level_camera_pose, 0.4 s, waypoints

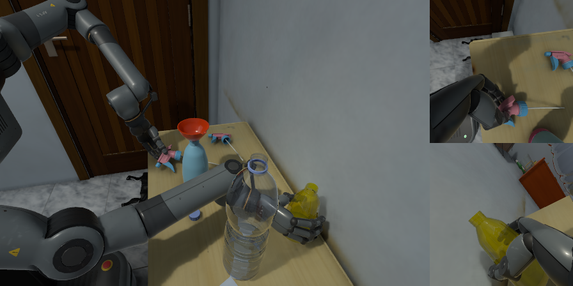R 249 485 358, 95 19 26, 26 2 -97, 54, tips 17 8 123, 26 76 125, 6 80 125, -16 88 121. L -172 511 623, 63 62 -47, 24 -73 -64, 15, tips 16 -29 124, 25 -61 125, 6 -61 125, -13 -56 121. Camera 1302, 1 60 80, 100 -1 0
R562621339595519526526502403054t500500500i500500500m500500500r500500500 L457628406563562453524427436015t500500500i500500500m500500500r500500500

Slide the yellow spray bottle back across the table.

R562622339595519526526502403083t500485500i502524499m500516500r499515500 L457628406563562453524427436035t500509500i501488500m500488499r499483500
